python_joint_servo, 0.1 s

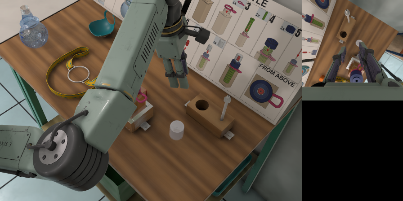R joints 61 115 -73 93 -78 103 85, 740 -119 215, 16 -19 -97, -76 -65 0, 36. Torso joints 572. Camera 386 -564 863, 31 51 -80, 86 -52 0
arm.servo_j([1.065, 1.999, -1.272, 1.621, -1.368, 1.804, 1.476])
arm.gripper.move(0.036)
torso.move(0.572)

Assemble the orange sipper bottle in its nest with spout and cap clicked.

arm.servo_j([1.100, 1.956, -1.271, 1.603, -1.516, 1.681, 1.146])
